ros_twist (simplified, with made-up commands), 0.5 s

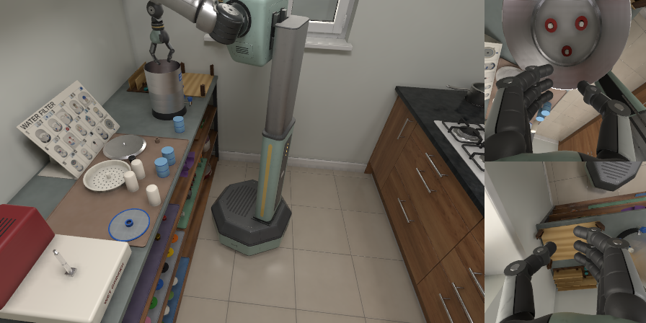R 440 -410 1218, 0 0 -100, -28 96 0, 25, tips 0 -23 145, 23 21 147, 0 21 146, -23 20 146. L 531 68 1172, -4 4 -100, -66 -75 -1, 36, tips 0 28 145, 23 -26 146, 0 -26 147, -23 -26 146. Base. Camera -440 1170 1723, 31 -69 -66, -90 -44 3

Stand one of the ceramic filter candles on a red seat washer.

right_twist: {linear: {x: -0.006, y: 0.019, z: 0.008}, angular: {x: -0.01, y: 0.00, z: 0.00}}
right_gripper: {position: 0.025}
right_thumb: {thumb_x: 0.000, thumb_y: 0.000, thumb_z: 0.000}
right_index: {index_x: 0.000, index_y: 0.000, index_z: 0.000}
right_middle: {middle_x: 0.000, middle_y: 0.000, middle_z: 0.000}
right_ring: {ring_x: 0.000, ring_y: 0.000, ring_z: 0.000}
left_twist: {linear: {x: -0.005, y: 0.018, z: 0.000}, angular: {x: -0.01, y: 0.00, z: 0.00}}
left_gripper: {position: 0.036}
left_thumb: {thumb_x: 0.000, thumb_y: 0.000, thumb_z: 0.000}
left_index: {index_x: 0.000, index_y: 0.000, index_z: 0.000}
left_middle: {middle_x: 0.000, middle_y: 0.000, middle_z: 0.000}
left_ring: {ring_x: 0.000, ring_y: 0.000, ring_z: 0.000}
cmd_vel: {linear: {x: -0.057, y: 0.164}, angular: {z: -0.008}}
